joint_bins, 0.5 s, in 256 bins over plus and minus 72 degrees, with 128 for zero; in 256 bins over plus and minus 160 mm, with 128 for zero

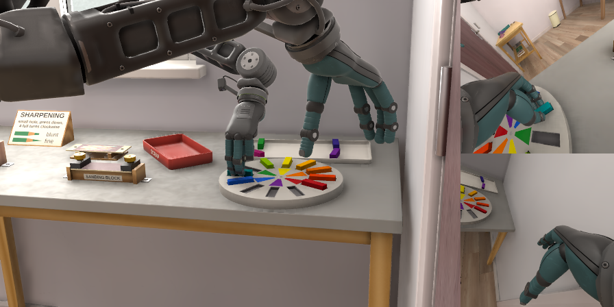R joints -48 31 32 144 49 -65 -9, 300 -353 217, 0 0 -100, 96 29 0, 96, tips 15 -12 123, 21 106 124, 4 106 125, -13 107 122. L joints 29 45 -72 104 81 -62 -78, 290 105 36, -1 1 -100, 54 84 0, 11, tips 15 -33 125, 24 -60 126, 6 -59 126, -10 -42 59. Torso joints 531. Base. Camera -27 -1016 428, 25 92 -30, 96 -27 -4

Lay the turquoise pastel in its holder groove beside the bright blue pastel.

128 128 128 128 128 128 128 255 128 128 128 128 128 128 128 128 128 128 128 128 128 128 128 127 128 128 128 73 128 137 129 128 121 128 128 119 128 128 128 131 128 128 128 128
